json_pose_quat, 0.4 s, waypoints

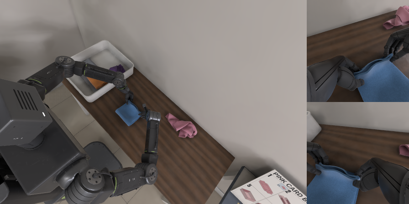R 505 -40 835, -42 58 -70, 85 -2 -53, 3, tips 10 33 104, 17 48 105, 3 49 105, -11 45 102, -24 46 92. L 501 76 835, -51 -44 -74, -84 10 53, 8, tips 12 -29 105, 18 -50 105, 4 -50 105, -11 -49 102, -23 -50 92. Base. Camera 188 -304 1828, 40 24 -89, 70 -70 13
{"right": {"position": [0.505, -0.040, 0.835], "rotation": [0.389, -0.715, -0.580, -0.023], "gripper": 0.003, "thumb": [0.010, 0.033, 0.104], "index": [0.017, 0.048, 0.105], "middle": [0.003, 0.049, 0.105], "ring": [-0.011, 0.045, 0.102], "little": [-0.024, 0.046, 0.092]}, "left": {"position": [0.501, 0.076, 0.835], "rotation": [0.361, 0.671, -0.646, -0.035], "gripper": 0.008, "thumb": [0.012, -0.029, 0.105], "index": [0.018, -0.050, 0.105], "middle": [0.004, -0.050, 0.105], "ring": [-0.011, -0.049, 0.102], "little": [-0.023, -0.050, 0.092]}, "base": [0.000, 0.000, 0.000]}

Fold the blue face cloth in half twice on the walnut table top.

{"right": {"position": [0.513, -0.041, 0.837], "rotation": [0.388, -0.715, -0.581, -0.026], "gripper": 0.020, "thumb": [0.013, 0.023, 0.104], "index": [0.018, 0.055, 0.105], "middle": [0.003, 0.055, 0.105], "ring": [-0.010, 0.055, 0.102], "little": [-0.023, 0.057, 0.092]}, "left": {"position": [0.509, 0.078, 0.836], "rotation": [0.361, 0.670, -0.648, -0.031], "gripper": 0.022, "thumb": [0.013, -0.023, 0.105], "index": [0.018, -0.056, 0.105], "middle": [0.003, -0.056, 0.105], "ring": [-0.011, -0.056, 0.102], "little": [-0.023, -0.057, 0.092]}, "base": [0.000, -0.001, 0.000]}
